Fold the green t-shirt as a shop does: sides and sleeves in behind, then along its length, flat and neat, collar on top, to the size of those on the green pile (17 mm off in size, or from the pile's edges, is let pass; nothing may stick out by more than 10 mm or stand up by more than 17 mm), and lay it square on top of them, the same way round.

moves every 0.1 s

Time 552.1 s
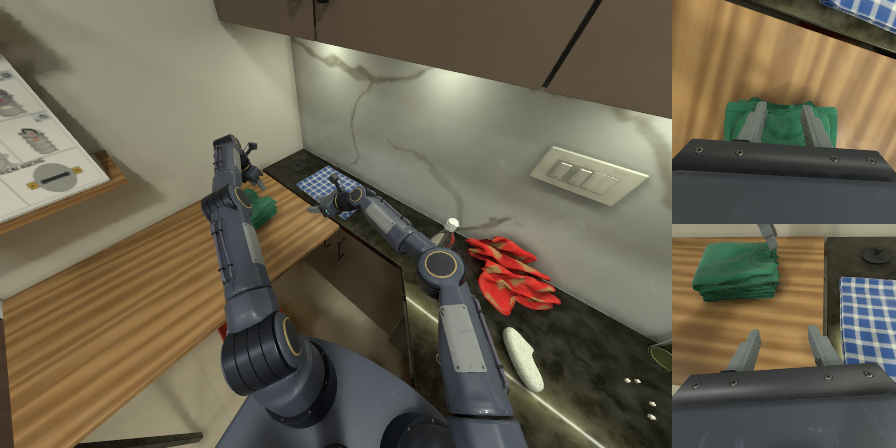C549 R481649404428553544552500585059e559609308 L420656438516595526585500448042e435597347 E529549

hold
R500499498500500500503 L498494493500500500504
R500499498500500500507 L495490489499500500509
L493487487499500501500
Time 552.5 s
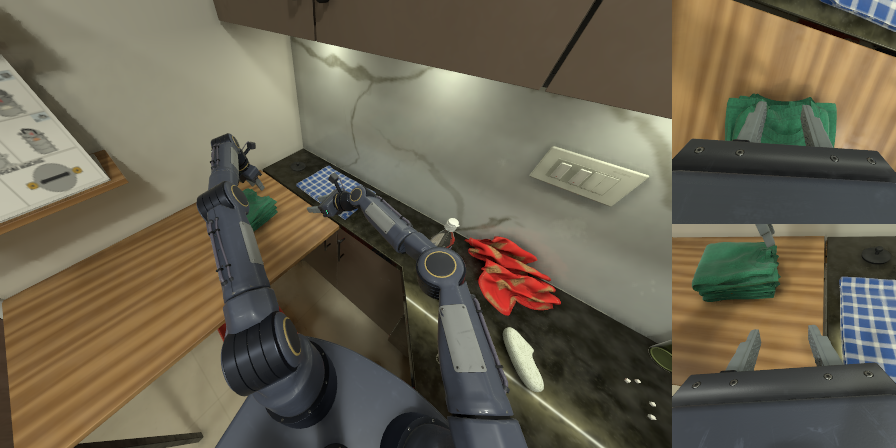C549 R481649404428553544552500585059e559609308 L419654436516595525585500448042e434594346 E529549

R501499498500500500511 L493487486499500501515
L492484485498500501500
R501499498500500500506 L491483483498500501522
L490483483498500501500
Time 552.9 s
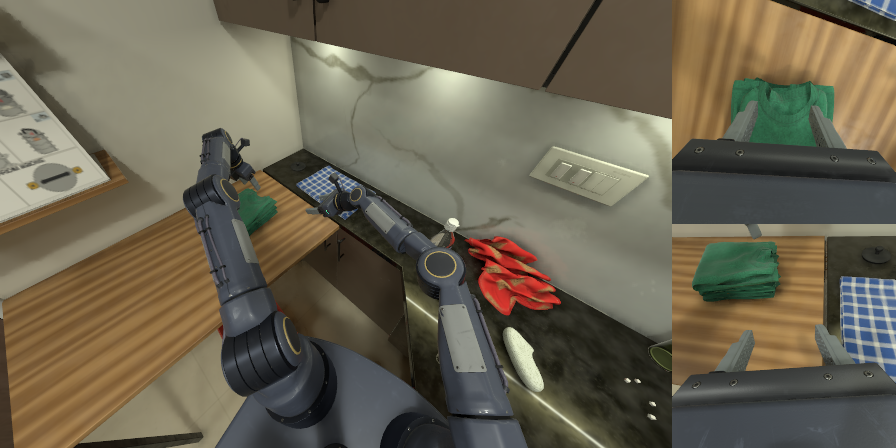C549 R481649404428553544552500585076e559609308 L415648430514596523585500448064e432586342 E529549

R500498498501500500505 L489482482498500501507
L489481481498500501500
R501499498500500500506 L489481480498500502508
R501499498 L488480480498500502500
